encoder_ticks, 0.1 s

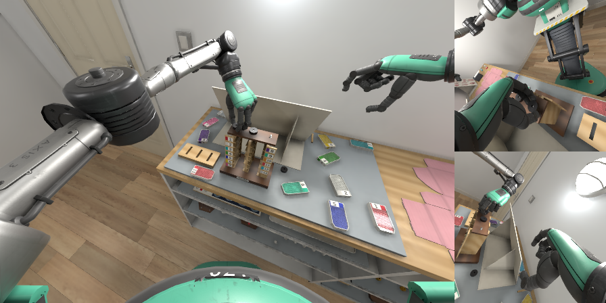R joints 96 93 -81 109 120 -50 -31, 469 -340 339, 28 22 -94, 72 60 35, 41, tips 15 9 117, 15 86 118, 6 44 75, -10 40 66, -22 39 59. L joints 93 -5 -86 29 123 -106 -108, 505 -33 229, 0 0 -100, 84 54 0, 21, tips 15 -27 124, 24 -64 126, 6 -63 125, -10 -41 57, -22 -41 51. Torso joints 334. Base. Head 0 45. Camera 101 -1 539, 67 0 -74, 0 -100 0
3144,3111,1132,3284,3419,1475,1693,41,15,9,117,15,86,118,6,44,75,-10,40,66,-22,39,59,3110,1996,1064,2376,3442,841,816,21,15,-27,124,24,-64,126,6,-63,125,-10,-41,57,-22,-41,51,334,0,0,2048,2048,2560

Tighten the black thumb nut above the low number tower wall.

3144,3111,1131,3284,3420,1476,1692,41,15,8,117,15,86,118,6,44,75,-10,40,66,-21,40,58,3112,1995,1062,2377,3439,842,820,24,15,-26,124,24,-66,126,6,-65,125,-10,-41,58,-21,-41,52,334,0,0,2048,2048,2560
